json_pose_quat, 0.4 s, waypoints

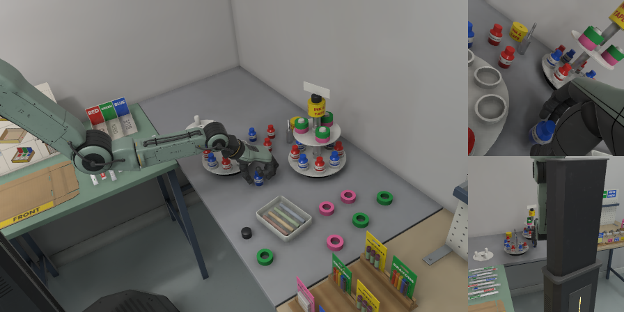R 664 -259 35, 0 1 -100, 93 -37 0, 45, tips 20 24 149, 31 88 150, 8 88 150, -13 48 80. Base. Camera 42 -989 893, 46 63 -62, 73 -67 -14
{"arm": {"position": [0.664, -0.259, 0.035], "rotation": [0.003, -0.826, -0.563, -0.002], "gripper": 0.045, "thumb": [0.020, 0.024, 0.149], "index": [0.031, 0.088, 0.150], "middle": [0.008, 0.088, 0.150], "ring": [-0.013, 0.048, 0.080]}, "base": [0.000, 0.000, 0.000]}

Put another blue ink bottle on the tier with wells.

{"arm": {"gripper": 0.033, "thumb": [0.020, 0.030, 0.149], "index": [0.031, 0.083, 0.150], "middle": [0.008, 0.082, 0.150], "ring": [-0.013, 0.048, 0.079]}}
